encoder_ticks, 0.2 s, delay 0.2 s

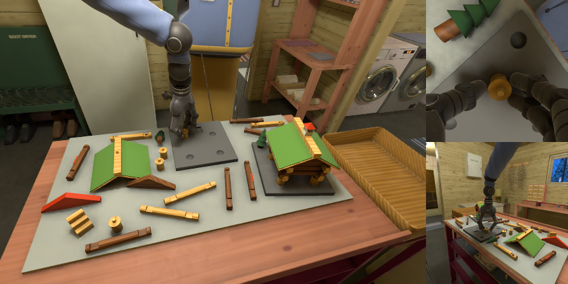R joints 99 31 -120 120 -63 -4 24, 597 -115 68, -4 1 -100, -88 48 4, 30, tips 0 -26 177, 15 27 178, -15 26 178. Torso joints 817. Base. Camera 1296 -7 617, -76 1 -65, -2 100 5
3172,2398,677,3415,1328,2000,2326,30,0,-26,177,15,27,178,-15,26,178,817,0,0,2048

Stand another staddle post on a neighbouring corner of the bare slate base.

3175,2397,676,3416,1329,2002,2327,36,0,-30,177,15,28,178,-15,28,178,817,0,0,2048
